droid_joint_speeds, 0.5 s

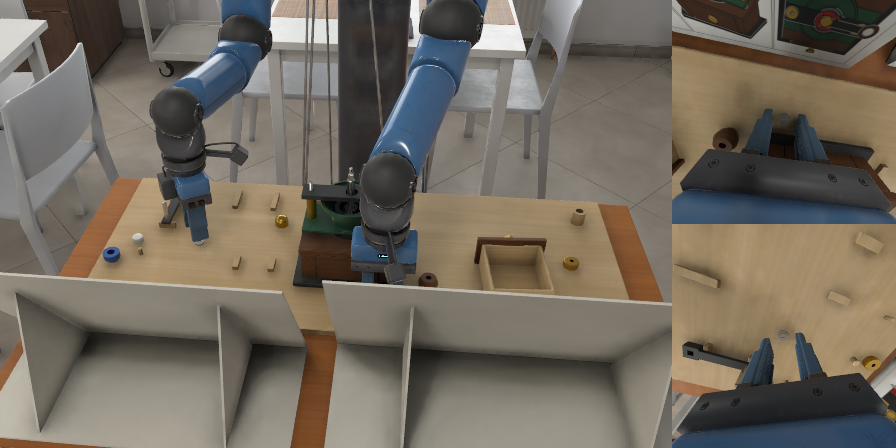R joints 8 12 89 0 -100 53, 506 -272 50, 0 0 -100, 87 50 0, 33. L joints -17 42 36 0 -78 -164, 628 52 28, 0 0 -100, 0 -100 0, 33. Torso joints 756. Base. Camera 1393 53 787, -78 -7 -63, -9 100 0

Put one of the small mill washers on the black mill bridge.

[0.00, 0.00, -0.01, 0.00, 0.00, 0.00, 0.65, 0.00, 0.04, -0.10, 0.00, 0.05, 0.00, 1.00, 0.000, 0.000, 0.000, 0.000]
